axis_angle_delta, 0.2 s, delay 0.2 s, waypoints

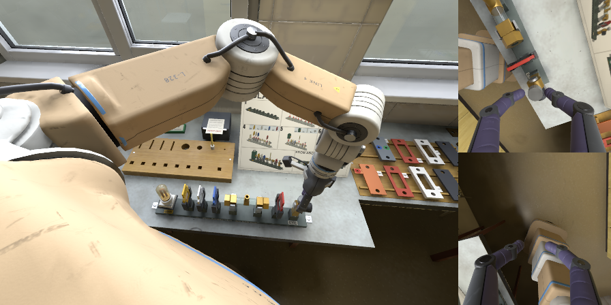R 277 -331 211, -1 0 -100, -95 -32 1, 35, tips 0 -26 146, 0 25 147. L 399 60 139, -2 -1 -100, 98 21 -2, 32, tips 0 25 146, 0 -24 147. Base. Head 41 50. Camera 75 48 651, 48 42 -77, 66 -75 0

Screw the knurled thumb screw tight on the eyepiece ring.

right position: 0.0 0.1 0.1; rotation: 0.59 0.80 0.01 0.2; gripper: 3.6; thumb: 0.0 0.0 0.0; index: 0.0 0.0 0.0
left position: 0.0 0.1 0.0; rotation: 0.01 0.00 1.00 52.5; gripper: 3.2; thumb: 0.0 0.0 0.0; index: 0.0 0.0 0.0
base: 0.0 0.0 0.0
head: -0.6 0.1
